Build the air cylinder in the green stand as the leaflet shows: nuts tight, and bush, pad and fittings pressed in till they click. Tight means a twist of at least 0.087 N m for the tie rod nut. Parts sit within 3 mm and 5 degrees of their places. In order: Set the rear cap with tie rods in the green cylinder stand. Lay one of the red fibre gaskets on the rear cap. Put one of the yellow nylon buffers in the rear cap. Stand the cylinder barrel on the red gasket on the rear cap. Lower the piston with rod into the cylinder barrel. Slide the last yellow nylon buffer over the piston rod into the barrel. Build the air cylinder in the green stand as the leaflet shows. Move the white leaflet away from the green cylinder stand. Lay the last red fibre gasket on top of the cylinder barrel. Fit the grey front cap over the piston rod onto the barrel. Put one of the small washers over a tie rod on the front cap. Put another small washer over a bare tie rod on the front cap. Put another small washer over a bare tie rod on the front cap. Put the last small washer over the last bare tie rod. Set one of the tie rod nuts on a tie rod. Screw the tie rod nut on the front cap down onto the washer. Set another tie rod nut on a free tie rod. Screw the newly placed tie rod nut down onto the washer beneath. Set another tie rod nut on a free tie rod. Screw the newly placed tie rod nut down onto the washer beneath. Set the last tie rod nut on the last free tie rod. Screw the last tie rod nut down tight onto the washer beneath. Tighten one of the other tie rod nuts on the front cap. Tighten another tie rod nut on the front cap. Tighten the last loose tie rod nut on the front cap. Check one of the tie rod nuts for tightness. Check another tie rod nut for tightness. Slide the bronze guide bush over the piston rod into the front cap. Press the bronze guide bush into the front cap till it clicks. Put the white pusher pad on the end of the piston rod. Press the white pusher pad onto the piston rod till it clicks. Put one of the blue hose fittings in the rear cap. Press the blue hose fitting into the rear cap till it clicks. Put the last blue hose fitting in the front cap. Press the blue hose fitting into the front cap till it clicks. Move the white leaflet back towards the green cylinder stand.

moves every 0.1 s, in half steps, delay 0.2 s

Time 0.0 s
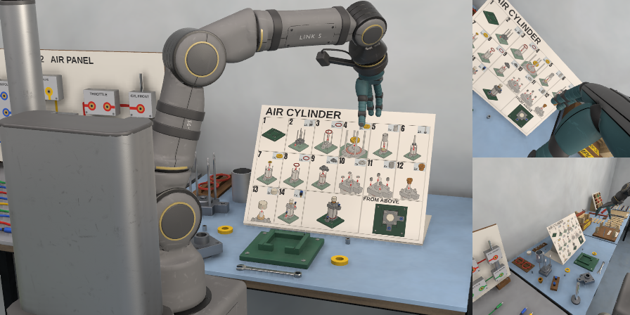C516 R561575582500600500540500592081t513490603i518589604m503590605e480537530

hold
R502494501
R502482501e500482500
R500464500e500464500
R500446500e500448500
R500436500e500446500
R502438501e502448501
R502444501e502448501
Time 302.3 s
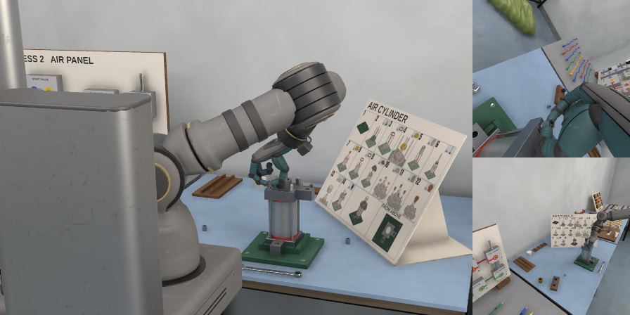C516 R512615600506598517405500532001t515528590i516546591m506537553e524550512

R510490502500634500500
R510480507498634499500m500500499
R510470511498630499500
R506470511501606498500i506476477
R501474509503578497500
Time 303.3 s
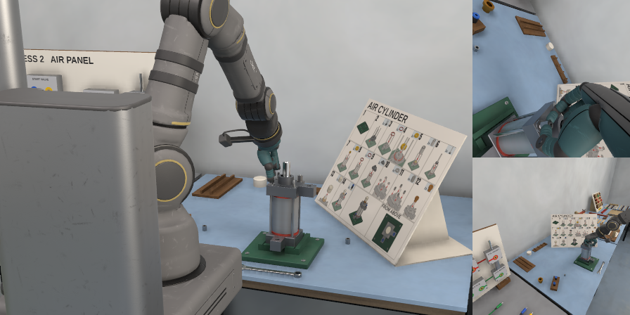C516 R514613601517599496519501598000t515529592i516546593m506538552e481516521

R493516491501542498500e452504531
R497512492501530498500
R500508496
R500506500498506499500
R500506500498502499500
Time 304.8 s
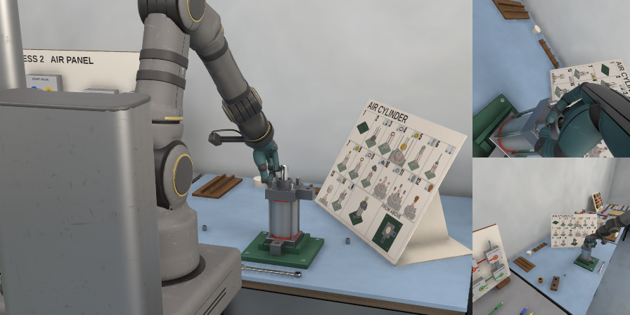C516 R513613600516599494535501594005t515525592i516547593m506538552e474515524

R504498500500448500500t500499499m500498506
R505502498500446500500t500501499m500499506
R506502496502444501500i500500499m500500505
R502506494501436503500t500501500e599546451
R495520491501410503500m500500502
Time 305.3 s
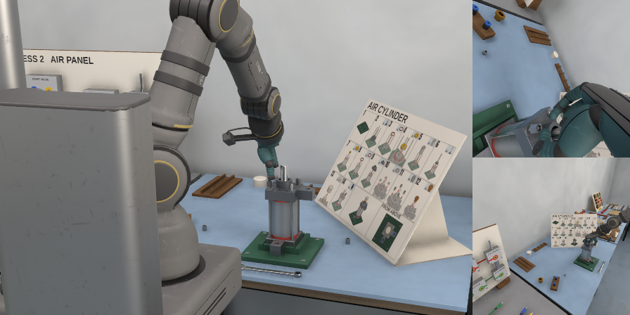C516 R514611601517598498505501600009t515524591i515554592m506536558e488517516

R488528493502384501500
R489524495502368501500m500500501
R493512497503372499500
R496504500500390500500
R498502499500416500500
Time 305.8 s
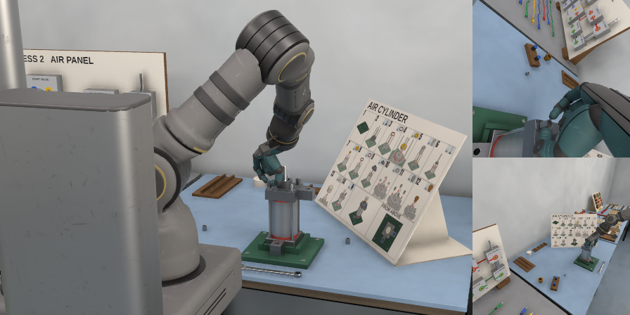C516 R513615600513599511437500578008t515525591i515554591m506536562e513534507

R500502500500450500500
hold
R500500500
hold
hold
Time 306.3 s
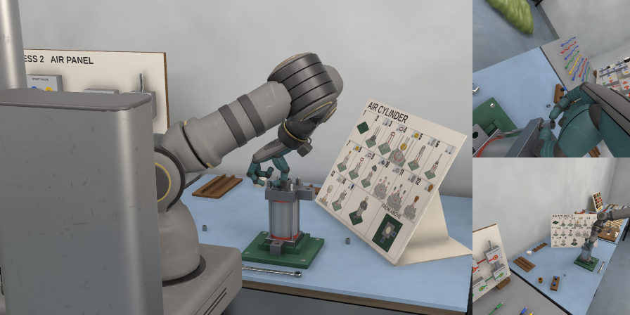C516 R512616600505598517405500531008t515525591i515554591m506536562e522547513

hold
hold
R499500502
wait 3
R500500500498498499500t500503500i500496500
R500500500498496499500t500504500
R500500500500492500500t500504500i501495500
Rt500499500i501495500
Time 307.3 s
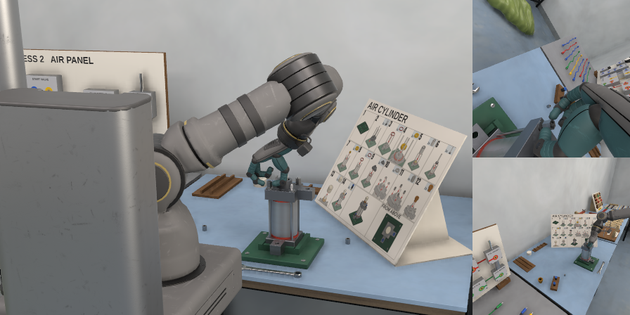C516 R512616600505598517405500531007t515525591i515553591m506536562e522547513

Ri501495500
R499498502500502500500i500495500
R502500501500512500500t500505497i500496497
R503500499500526500500t501517491i502488491m500500498
R504500500500560500500t503524485i505482484m500500497
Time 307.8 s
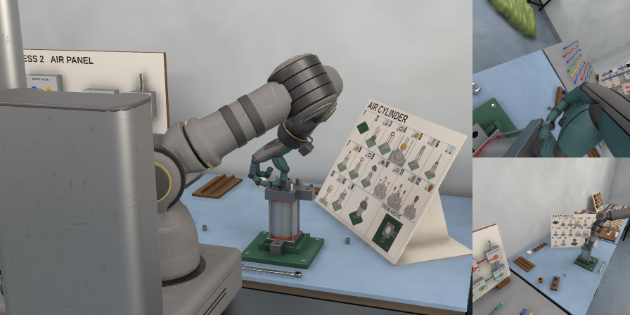C516 R512616600505598517404500528004t515525591i516546592m506536562e522547514

R504498500498594499500t503522487
R506494501498622499500m500500497
R508488501500634500500t503523484i505479482m500500497
R508480506500630500500t503524483i506478480
R508472508500624500500t503525482i507476478m500500497
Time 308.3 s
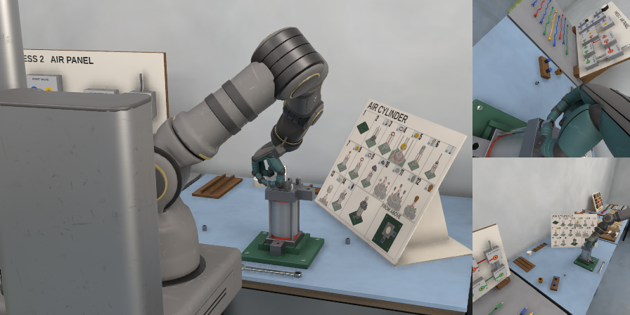C516 R513616600514599511435501576000t516529590i515547592m506536559e516537508

R504468511500604500500t503526481
R501472507503578499500i507475477m500500497
R498480506503554499500
R496482500501542498500i507474475m500501498
R493486501501540498500
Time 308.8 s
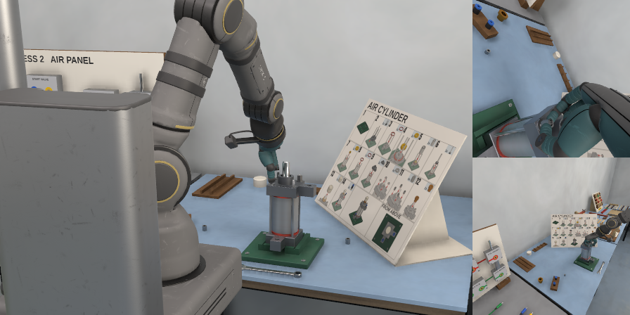C516 R515613601516599498507501600000t516530591i515547594m506537555e488517518

R493488501501540498500
R494496499501540498500e449500528
R494508493501542498500
R498512490501538498500
R497508492
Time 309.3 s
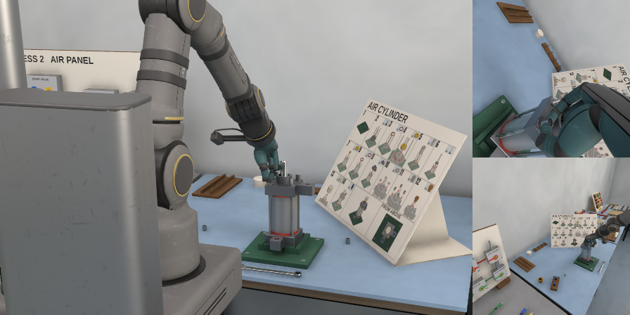C516 R514613600515599493536501593000t516530592i515547594m506537553e473515525

R497500497501512498500
R498500499500504500500
hold
hold
hold
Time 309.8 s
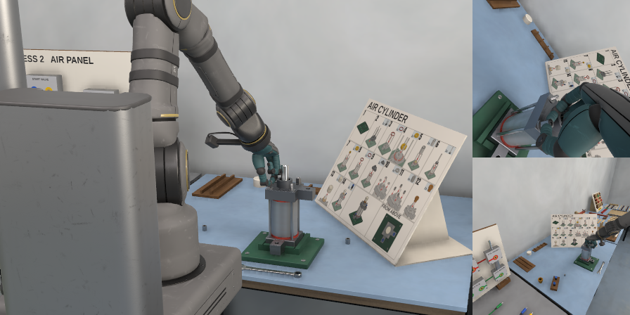C516 R513615599515598492549500587000t516530592i515547594m506537553e467516528

R498500504500498500500t501515490i504483487
R499494506499492502500t500502499i500498499
R501488507497480501500t500499500i500501500
R503482508497470501500t500498500i500502500
R504480506500464500500t500499499i500503500
R506482507500462500500t501498499i500503500
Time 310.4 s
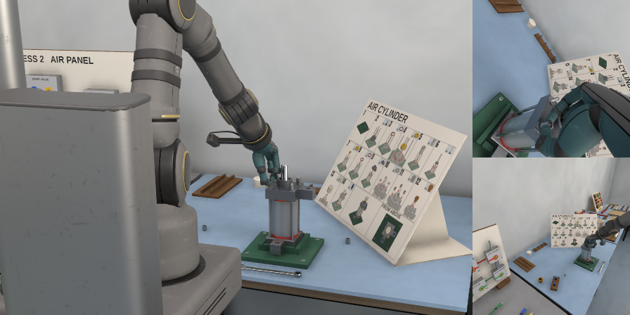C516 R513614600515599492545500589002t515529592i515548594m506537553e469515527

R505486509500460500500t500496498i499506499m500499503
R505492504500454500500t500498499m500499506e562506468
R504498500499450502500i499503498m500499506e570512463
R503502497502446501500t499501500i500500499m500500505
R505504498502446501500m500500504e580524460
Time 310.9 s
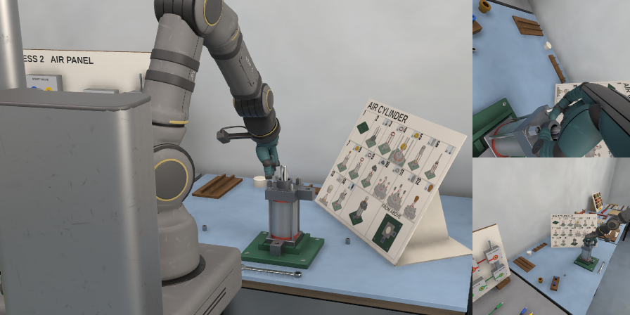C516 R514611601517598497514501599009t515524591i514554593m506536557e480515520

R503506497502440501500
R496516494499416502500
R489526491500390500500
R490524493502372501500
R493516497502370501500
